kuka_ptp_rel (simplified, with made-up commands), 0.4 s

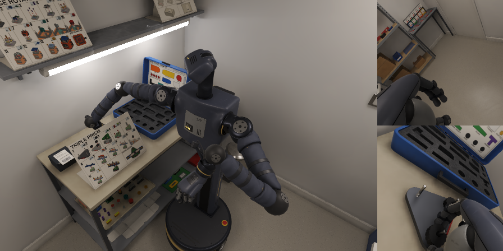R joints 30 81 -75 61 -84 83 -14, 202 -675 33, 0 0 -100, -99 15 0, 36, tips 15 20 124, 24 72 125, 7 72 125, -10 40 66, -22 39 59. L joints 58 54 -31 134 69 -100 41, 437 202 385, 0 0 -100, -94 34 0, 21, tips 15 -29 125, 24 -65 125, 7 -65 125, -10 -41 66, -21 -39 60. Torso joints 841. Base. Camera 869 522 1192, -62 -46 -64, -61 79 2

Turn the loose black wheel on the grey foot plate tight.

R: PTP_REL {A1 -0.29, A2 -1.18, A3 0.98, A4 -4.09, A5 3.88, A6 1.74, A7 1.99}
R: GRIP(18.1)
R: SET_thumb({thumb_x 1.4, thumb_y 19.4, thumb_z -4.8})
R: SET_index({index_x -1.9, index_y -8.3, index_z -1.8})
R: SET_middle({middle_x -0.3, middle_y -7.7, middle_z -2.6})
R: SET_ring({ring_x 0.0, ring_y 0.1, ring_z -2.6})
R: SET_little({little_x 0.8, little_y 0.0, little_z -2.1})
L: GRIP(21.5)
